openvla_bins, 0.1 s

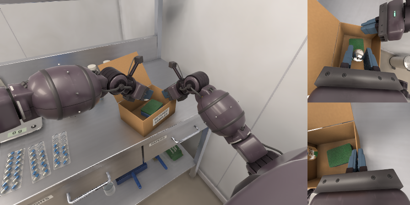R 57 -41 693, -55 18 81, 69 -46 57, 3. L -32 -40 613, 53 15 84, 72 44 -54, 31. Camera 1367, 0 -78 -63

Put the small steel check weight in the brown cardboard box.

128 128 128 128 128 128 0 132 132 136 128 128 128 1
